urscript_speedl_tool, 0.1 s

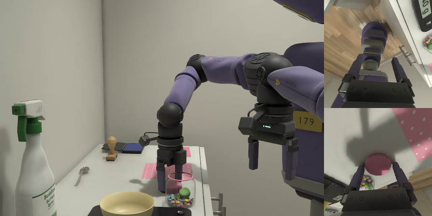R 23 329 884, 1 100 0, 58 0 82, 68. L 207 210 638, 0 100 0, -65 0 76, 68. Camera 352, 0 15 99, 100 0 0

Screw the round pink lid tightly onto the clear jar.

speedl(in_tool([0.002, 0.005, 0.012, 0.00, 0.00, 0.00]), a=5) # right
rq_move(0) # right
speedl(in_tool([0.000, 0.000, 0.000, 0.00, 0.00, 0.00]), a=5) # left
rq_move(0) # left
